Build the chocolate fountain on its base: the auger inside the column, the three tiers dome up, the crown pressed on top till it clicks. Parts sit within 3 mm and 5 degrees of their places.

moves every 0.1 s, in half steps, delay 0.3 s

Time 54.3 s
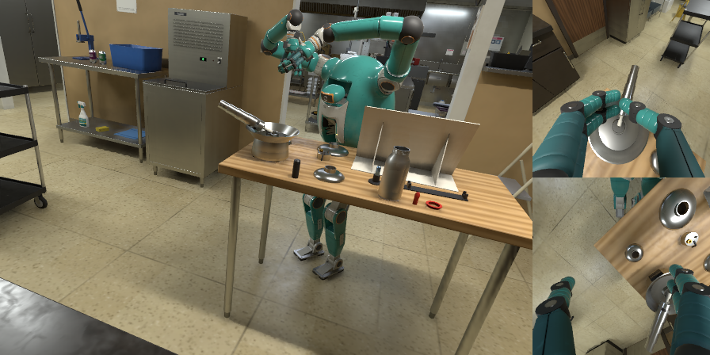C524 R532543670501600500553499415126t500425646i512574647m488574647e506519732 L519539599426563477471501596003t500510645i512489646m488490646e628489579

L501534502t500497500i500505500m500504500
L500528500t500493497i500505498m500505498
L500526500t500485492i500511494m500512494
L500526500t500478487i500517491m500518491
L500522500
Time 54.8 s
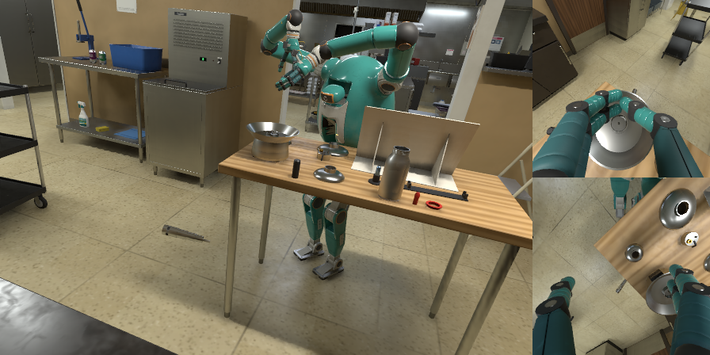C524 R532543670501600500553500415126t500425646i512574647m488574647e506519732 L519552599426564477471500596000t500506645i512494647m488495647e625493577

L500514500m500515492
L500504500i500514493
Li500513493
hold
hold
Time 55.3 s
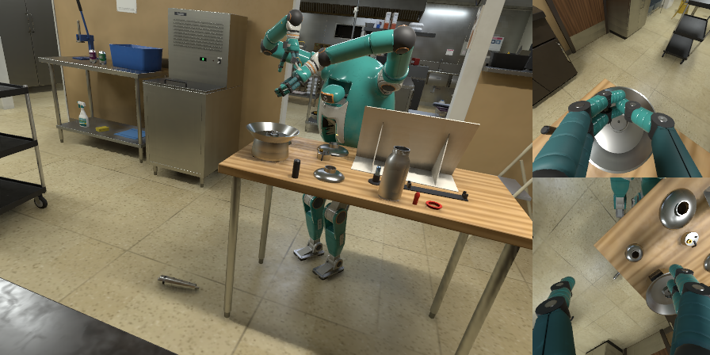C524 R532543670501600500553500415126t500425646i512574647m488574647e506519732 L519558599426564477471500596000t500501643i512498645m488498645e623496576

hold
hold
hold
hold
hold
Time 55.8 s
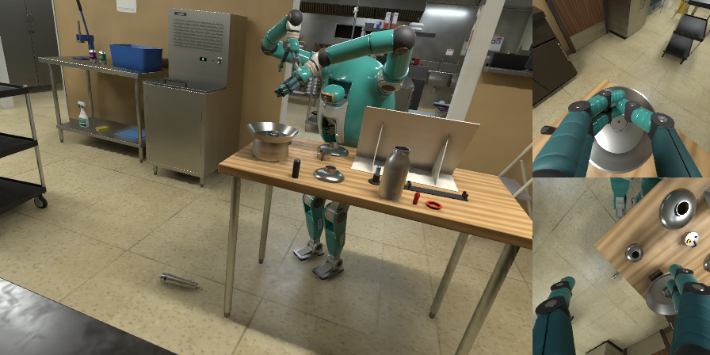C524 R532543670501600500553500415126t500425646i512574647m488574647e506519732 L519558599426564477471500596000t500501643i512497645m488498645e623496576

hold
hold
hold
hold
hold
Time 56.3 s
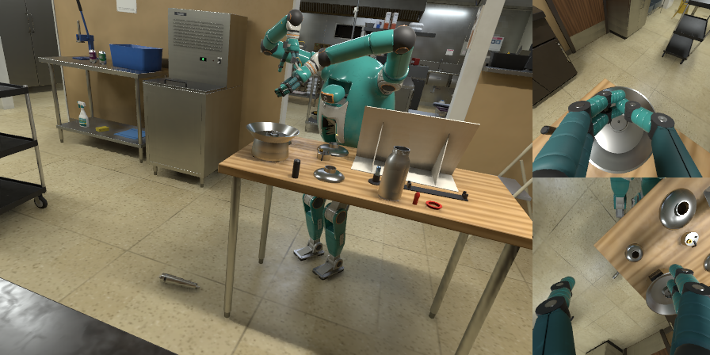C524 R532543670501600500553500415126t500425646i512574647m488574647e506519732 L519558599426564477471500596000t500501643i512497645m488498645e623496576

hold
hold
hold
hold
hold
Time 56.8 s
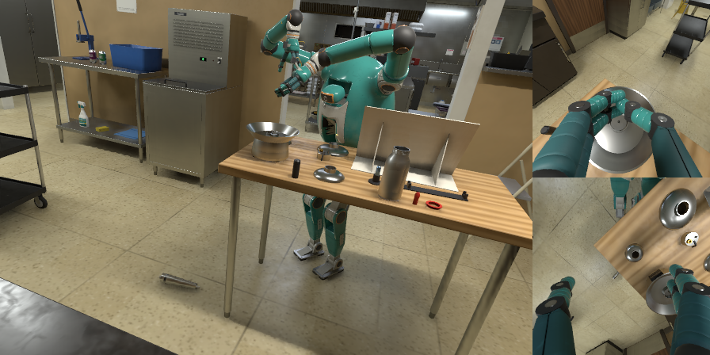C524 R532543670501600500553500415126t500425646i512574647m488574647e506519732 L519558599426564477471500596000t500501643i512497645m488498645e623496576

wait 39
R484508509500492500500e499496522 L500478500t500485491i500512494m500513493
R465516520500480500500e498492545 L503454498t500501498i500497499m500498499
R447524536500470500500e500488567 L516434488t500526502i500480502m500481501
R431534545500460500500e505486583 L534430475501500497500t500539502i500465502m500466501
R416540551500452500500e510482592 L563438454
R407542555500446500500e511490586 L589448434501500495500t500521500i500478500m500476500
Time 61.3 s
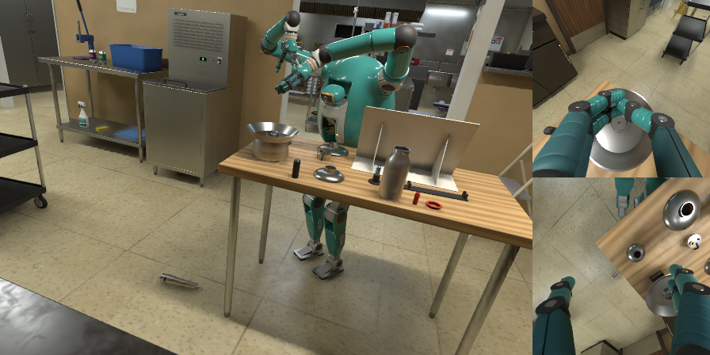C524 R528545672501600500559500419126t500425646i512574647m488574647e505518736 L519553598426564477471500596000t500502643i512497645m488497645e625494577

R403546557501444502500e507514572 L602460424503500494500t500508500
R402544558499442503500e506526561 L602456424501500495500
R401544560499442503500e507528552 L600456425501500495500
R401548560501444502500e506528543 L599458428503500494500
R402542558499444503500 L592458432501500495500
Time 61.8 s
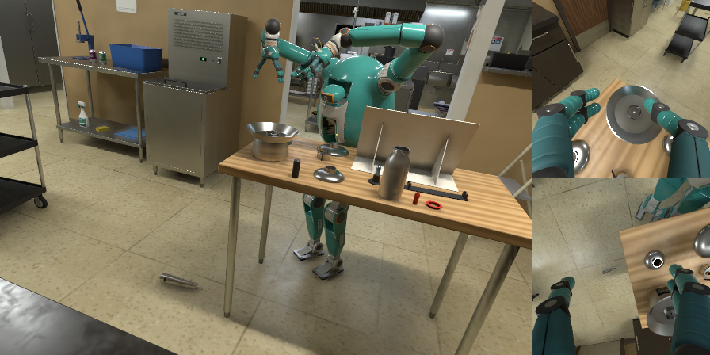C524 R505556686501600501588499452126t500425646i512574647m488574647e507517758 L538538585428566478471500596063t500541645i512461647m488461647e650494574

R405544556500444500500 L582468438501500495500
R414540550500450500500 L561474453
R426534543499458503500 L537482469500498496500
R445524532499468503500 L519492484
R464516521501478502500
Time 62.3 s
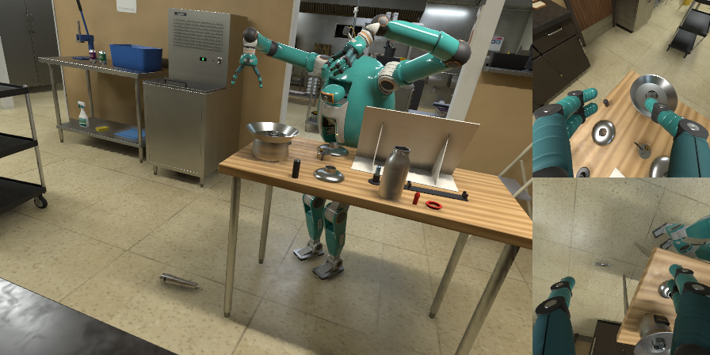C524 R479568702501600500600499503126t500425646i512574647m488574647e509524769 L564527566431570480471500596065t500542646i512459647m488459646e676504574

R484508509501488502500 L500500500500500500500
R497504502
hold
hold
hold
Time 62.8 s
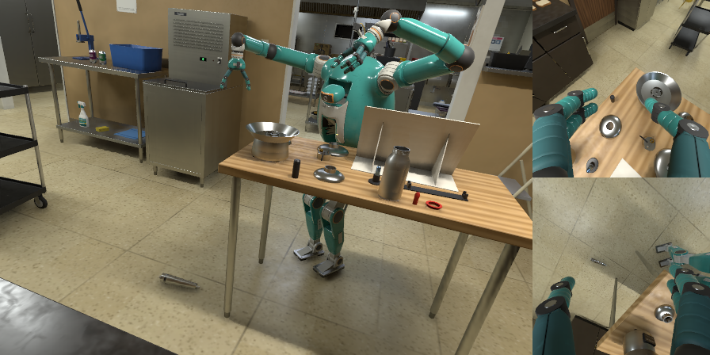C524 R466574710500600500596500529126t500425646i512574647m488574647e509527770 L569524562433571479471500596065t500542646i512459647m488459646e680507575

B500498500
B499494499
B499490497
L499498503 B499487496
B498483495
B498479494
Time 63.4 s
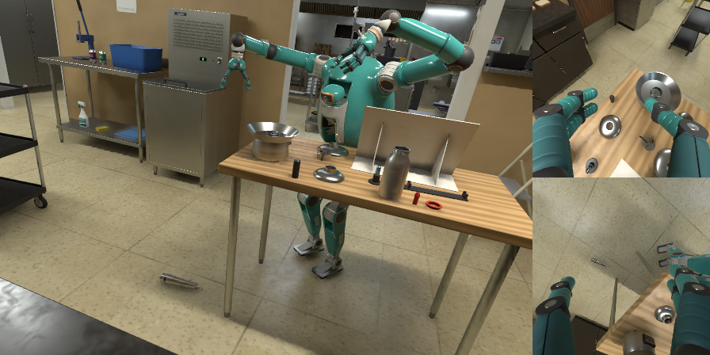C524 R465574711500600500596500529126t500425646i512574647m488574647e508527771 L569525563432571479471500596065t500542646i512459647m488459646e679507575

B497476493
B497473493
B497470492
B497468491
B496466490
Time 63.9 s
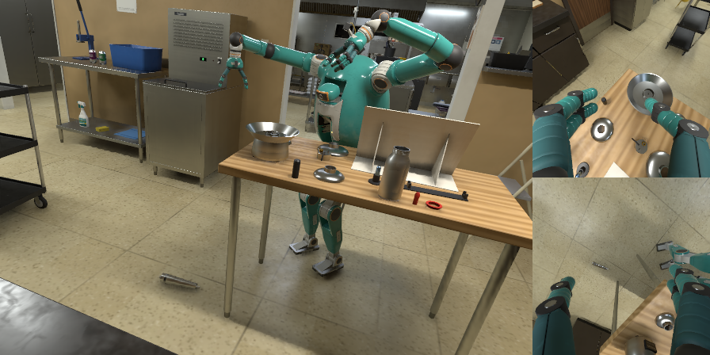C524 R461574723500600500596500527126t500425646i512574647m488574647e506527783 L562524573432571481473500596065t500542646i512459647m488459646e672507583

B496465490
B496463490
B496462490
B496462489
B496462489
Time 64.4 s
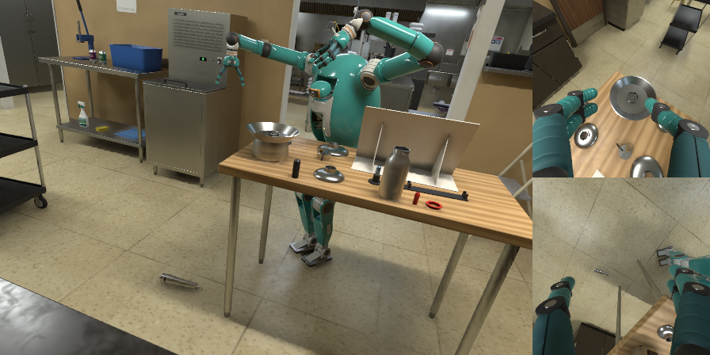C524 R454575747500600500597500524126t500425646i512574647m488574647e500527807 L549524593431571483477500597065t500542646i512459647m488459646e658507601

B495462489
B495463490
B496464490
B497465491
B497467491
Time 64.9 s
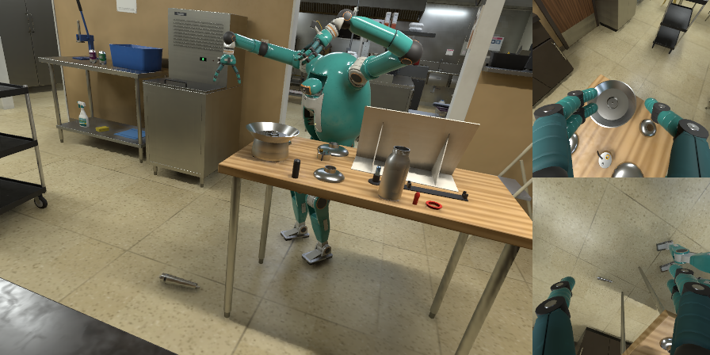C524 R448575770500600500598500520126t500425646i512574647m488574647e497527826 L537524613431571486480500598065t500542646i512459647m488459646e648507615

B497470491
B497473492
B497475493
B497478494
B498482495
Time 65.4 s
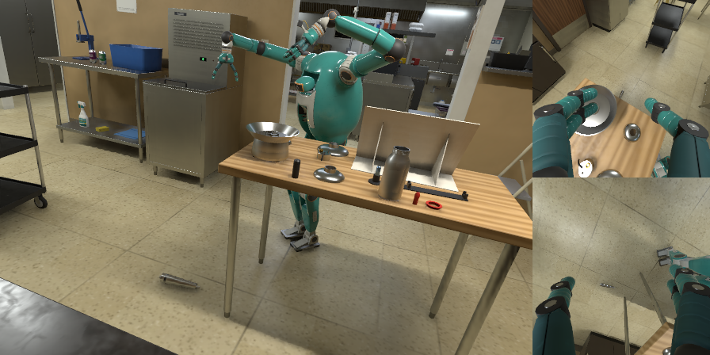C524 R442575793500600500599500517126t500425646i512574647m488574647e493527847 L525524633430571488484501599065t500542646i512459647m488459646e637507631

B499486496
B499489497
B499493498
hold
B501499501
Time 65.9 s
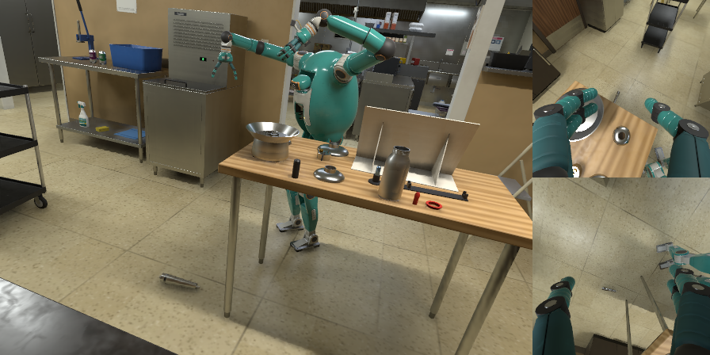C524 R440575807500600500599500514126t500425646i512574647m488574647e492527860 L520524645430571490486501599065t500542646i512459647m488459646e631507640

B503497503
B505495505
B507492508
B509490510
B512488512
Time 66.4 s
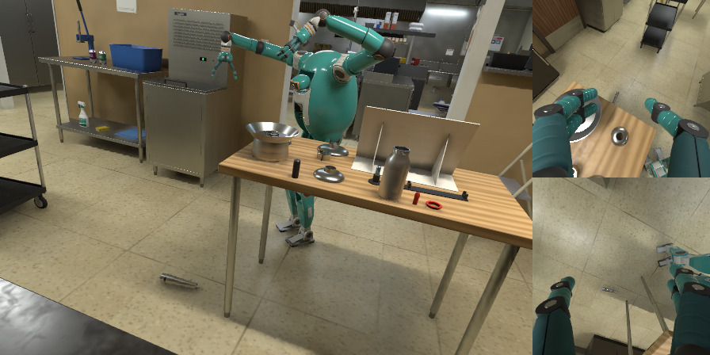C524 R439574808500600500599500514126t500425646i512574647m488574647e491527862 L519524647430571490486500599065t500542646i512459647m488459646e629507642

B514486513
B516484516
B517482518
R498500501 B519481520
B521479522
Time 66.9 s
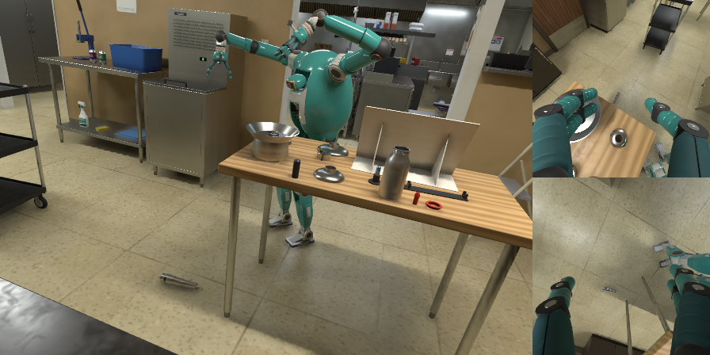C524 R430574806500600500598500518126t500425646i512574647m488574647e480527861 L516524647430571487482500598065t500542646i512459647m488459646e627507647

B524477524
B525475525
B527473527
B528471529
B530470530
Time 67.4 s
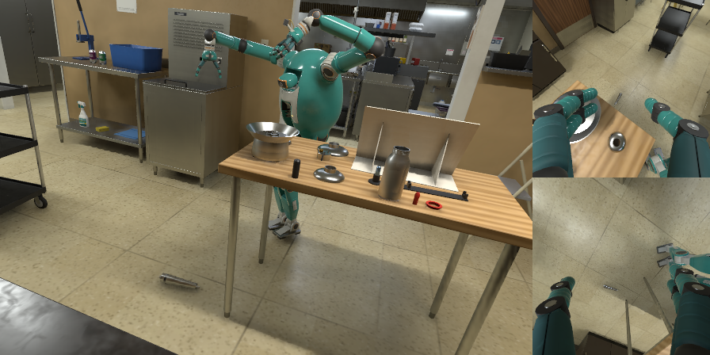C524 R414574798500600500597500526126t500425646i512574647m488574647e458527857 L512524647432571482474500597065t500542646i512459647m488459646e622507656

B532469531
B533468533
B534467535
B535465536
B536464536
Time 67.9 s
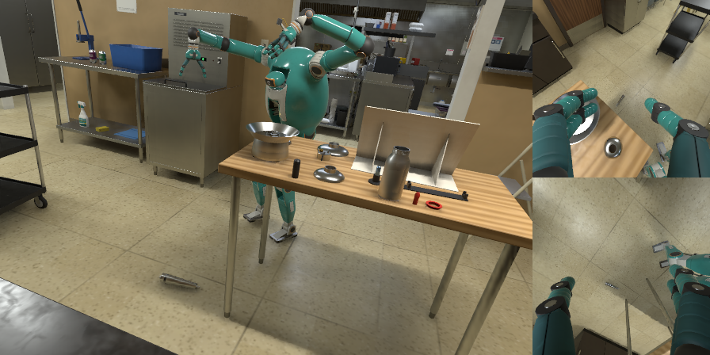C524 R390574787500600500593500536126t500425646i512574647m488574647e429527850 L505524647434571474464500593065t500542646i512459647m488459646e614507667

B537464537
B538463538
B539462539
B540462539
B540462540
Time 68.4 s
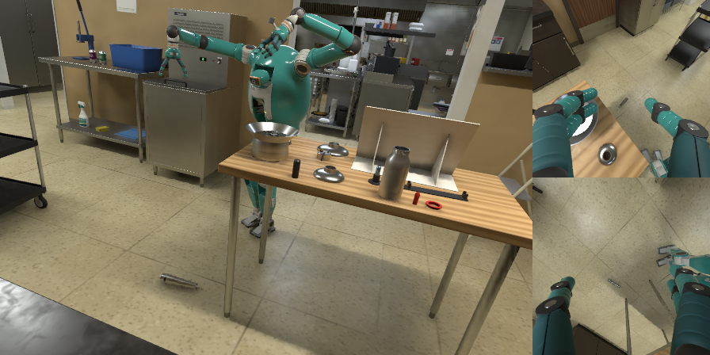C524 R365574768500600500587500549126t500425646i512574647m488574647e394527836 L497524645438571465451500587065t500542646i512459647m488459646e602507680

B540461540
B540461540
B540461540
B540461541
B540461540
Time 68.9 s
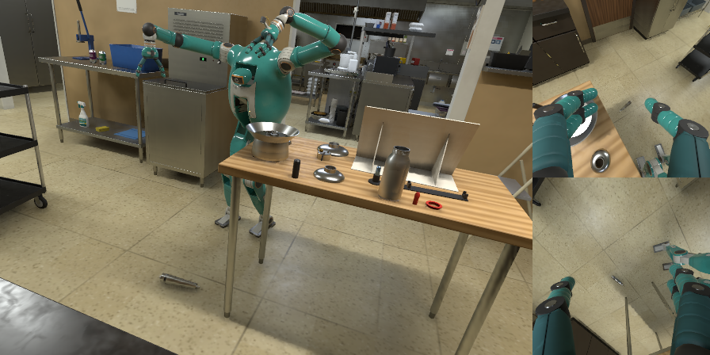C524 R337574741500600500578500562126t500425646i512574647m488574647e351527811 L487524642445571456438500578065t500542646i512459647m488459646e584507695

B540461539
B539462539
B539463539
B538463538
B537463537
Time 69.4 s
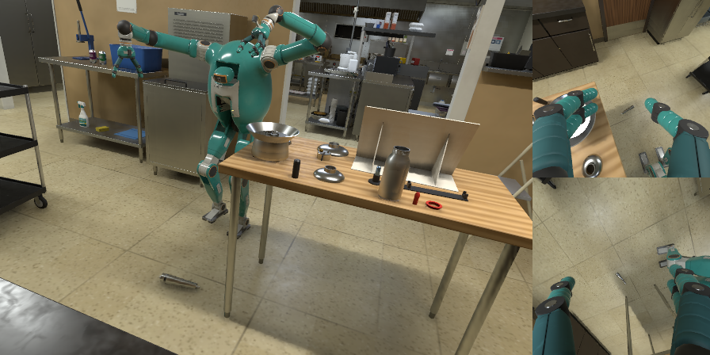C524 R317574716500600500569500573126t500425646i512574647m488574647e325527789 L480524638451571449428500569065t500542646i512459647m488459646e570507703

B536464537
B535466536
B534467534
B533468533
B531469531
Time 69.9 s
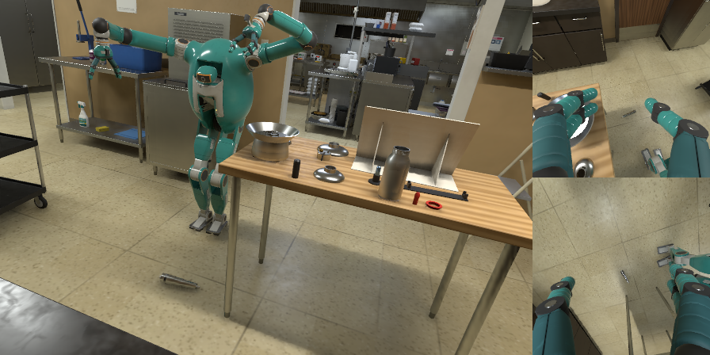C524 R301574686500600500558500582126t500425646i512574647m488574647e298527760 L473524633459571442418500558065t500542646i512459647m488459646e553507710

B530470530
B528472529
B527474527
B525475525
B523477524
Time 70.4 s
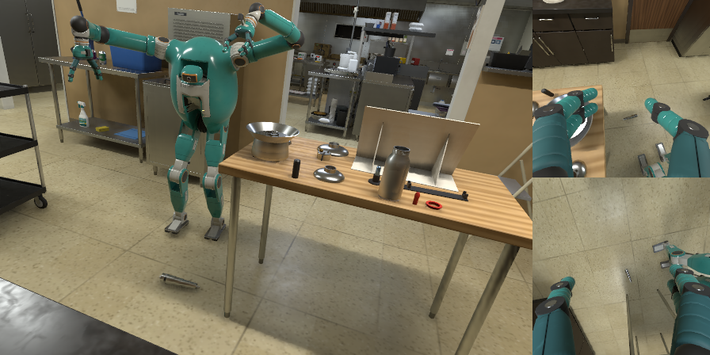C524 R290575659500600500547500588126t500425646i512574647m488574647e278527733 L468524627467571438412500547065t500542646i512459647m488459646e538507714

B521479522
B519480519
B518482517
B516484516
B513487514
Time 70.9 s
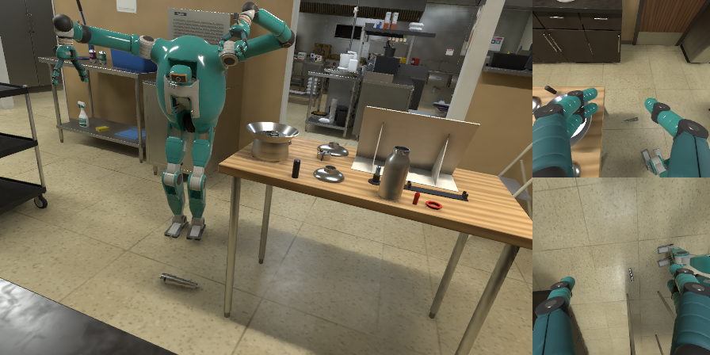C524 R285575638500600500539500592126t500425646i512574647m488574647e266527710 L464524623473571435408500539065t500542646i512459647m488459646e526507716

B511489512
B509491509
B507493507
B505495505
B503497503
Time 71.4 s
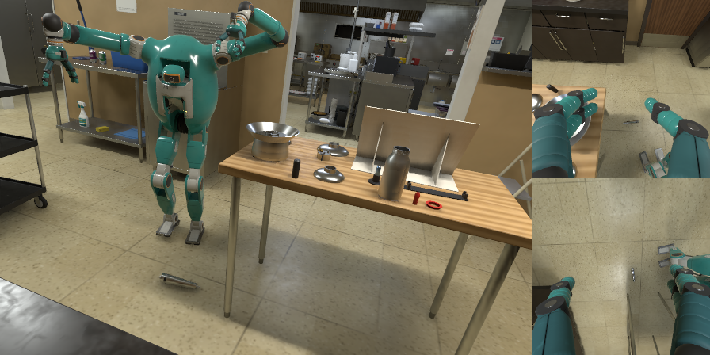C524 R282575625500600500533500594126t500425646i512574647m488574647e259527695 L462524620477571433406500534065t500542646i512459647m488459646e518507716

hold
hold
L489518502503492501500
L474540499507484500500
L454568497513476499500
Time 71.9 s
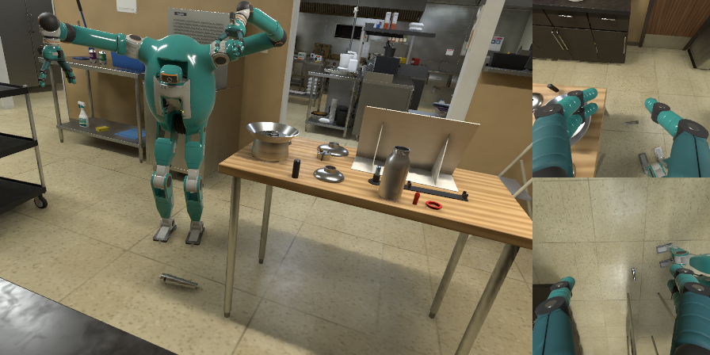C524 R281575621500600500532500595126t500425646i512574647m488574647e258527691 L462524619478571433405500532065t500542646i512459647m488459646e516507716

L442586497516466500500
L435602496518460499500
L431608496521458500500e438456406
L429612497521456500500e420458394
L428610496521454500500e409470389
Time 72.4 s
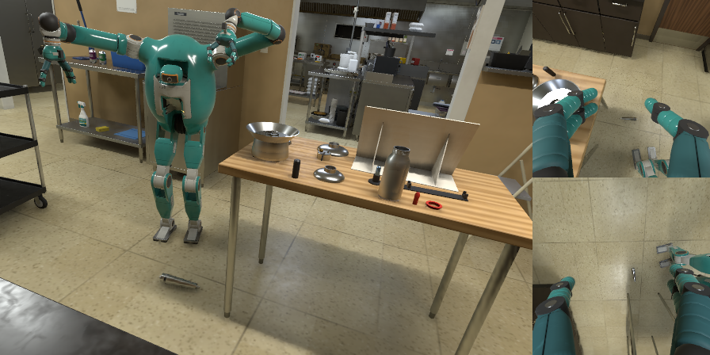C524 R281575621500600500532500595126t500425646i512574647m488574647e258527691 L454538619489576436401499515065t500542646i512459647m488459646e512502708

L428612496521454504500e402492388
L428610496518456508500e400512396
L429612497517456509500e403528406
L430612495518456510500e405540417
L430612495516456511500
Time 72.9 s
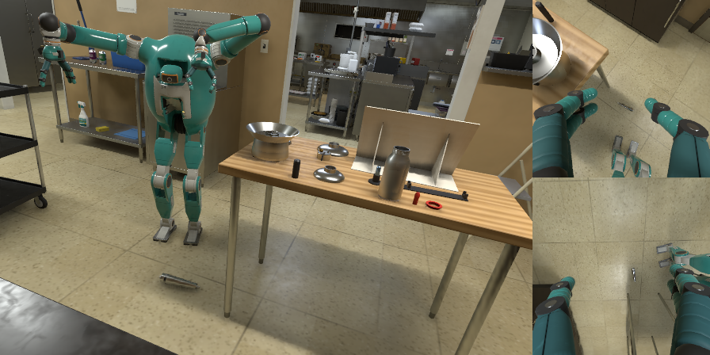C524 R281575621500600500532500595126t500425646i512574647m488574647e258527691 L435568618512587453403500474065t500542646i512459647m488459646e490494680

L430610495516456511500
L430612495515456514500
L430612495514458515500
L430610495512458516500
L430610495508458518500e439588475
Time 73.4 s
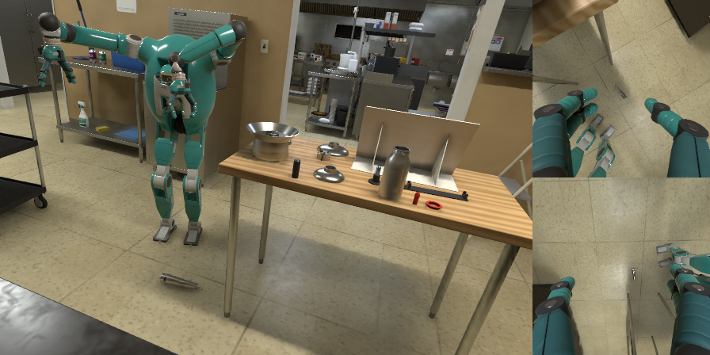C524 R281574621500600500532500595126t500425646i512574647m488574647e258527691 L416599618520595475423499437065t500542646i512459647m488459646e465507657

L430612495507456519500e443590482
L432610495507458519500e447594492
L440602496508462518500e453592499
L446586495506466518500
L460568498504474511500
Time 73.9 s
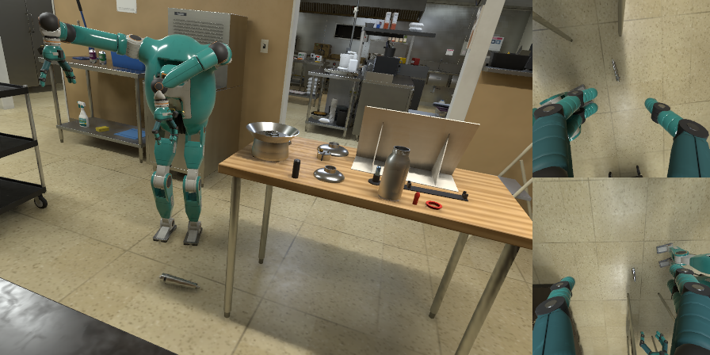C524 R281574621500600500532500595126t500425646i512574647m488574647e258527691 L396630617512599492455498411065t500542646i512459647m488459646e447532648

L473544497502484508500
L487520498500492504500
hold
hold
L500500500
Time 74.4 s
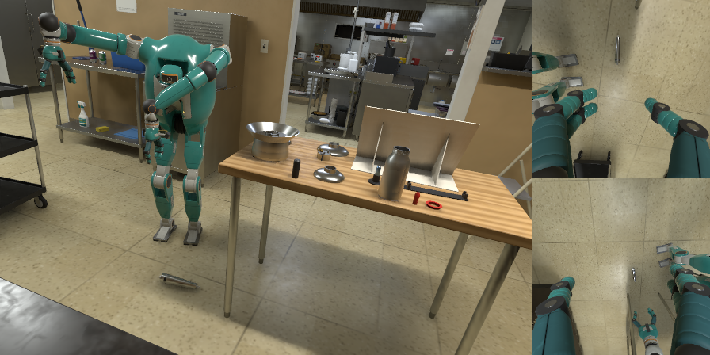C524 R281574621500600500532500595126t500425646i512574647m488574647e258527691 L383651617501600500482501402065t500542646i512459647m488459646e436552650

hold
R500504500 L500502500
R500510500e497512495 L499510503e503508494
R499520498503500501500e495526491 L500522504503500501500e508518486
R499530498e491536489 L500530504e510526478
R501530497502500499500e488538491 L500528500e513526474
